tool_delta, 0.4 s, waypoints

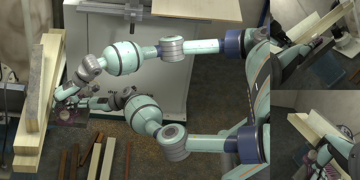R -193 1203 1192, 0 100 0, -97 0 -25, 33, tips 15 14 124, 15 79 125, 6 44 75, -10 40 66. L -96 1280 1248, -26 96 6, 94 26 -23, 31, tips 55 -104 75, 26 -144 96, 4 -156 99, -18 -146 96. Camera 2108, 4 67 74, 100 -6 0

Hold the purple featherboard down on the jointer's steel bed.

R499501506500500500501t500500500i500500500m500500500r500500500 L499505516497500500486i501503502m500502503r500501501
